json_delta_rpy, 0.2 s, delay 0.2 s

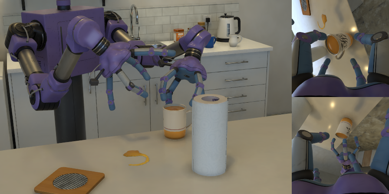R 755 -231 1228, 43 56 -70, -62 75 22, 100, tips 0 -60 178, 146 0 157, 0 60 179, -146 0 157. L 799 -99 1135, 19 -60 -77, -92 17 -35, 120, tips 0 70 178, 70 0 179, 0 -70 179, -70 0 179. Camera 1782 -1286 1633, -67 69 -29, 72 69 -2

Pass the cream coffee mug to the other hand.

{"left": {"position": {"x": 3.7, "y": -10.6, "z": -14.5}, "rotation": {"roll": -0.1, "pitch": -0.4, "yaw": 0.5}, "grip": 0.62}}
